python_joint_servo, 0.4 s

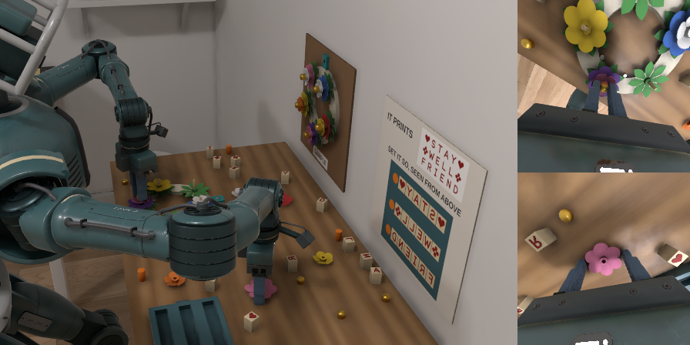R joints 108 55 -121 111 -85 72 -98, 426 -260 12, 0 1 -100, -51 -86 0, 66. L joints 97 42 -98 136 91 -84 108, 291 124 50, 0 0 -100, 25 -97 0, 15. Torso joints 268. Base. Camera 28 -1060 753, 39 79 -48, 90 -43 1
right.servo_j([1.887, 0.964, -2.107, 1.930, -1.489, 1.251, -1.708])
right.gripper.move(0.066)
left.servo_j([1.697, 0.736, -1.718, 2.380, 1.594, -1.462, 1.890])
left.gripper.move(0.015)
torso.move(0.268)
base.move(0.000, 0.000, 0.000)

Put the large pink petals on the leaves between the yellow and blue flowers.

right.servo_j([1.888, 0.958, -2.107, 1.928, -1.488, 1.259, -1.704])
right.gripper.move(0.055)
left.servo_j([1.698, 0.737, -1.717, 2.380, 1.596, -1.463, 1.890])
left.gripper.move(0.030)
